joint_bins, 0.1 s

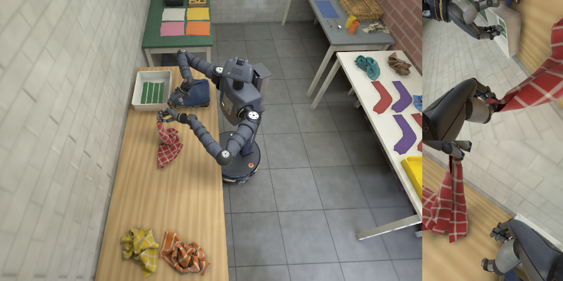R joints 99 63 -87 144 61 -91 99, 425 -201 158, 10 13 -99, 96 -29 6, 51, tips 15 14 124, 21 80 126, 4 80 125, -13 81 122, -28 82 109. L joints 96 34 -88 116 28 -39 -9, 581 -41 278, 96 -14 -25, 14 99 -2, 0, tips 16 -48 120, 22 -59 126, 4 -54 124, -12 -51 122, -28 -53 109. Torso joints 590. Base. Camera 660 885 1423, -23 -48 -85, -90 44 -1

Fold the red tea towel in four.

129 118 127 127 132 118 136 136 128 128 128 128 128 128 128 128 128 128 128 128 128 128 128 128 130 125 123 131 135 128 0 128 128 128 128 128 128 128 128 128 128 128 128 128 128 128 128 128 128 128
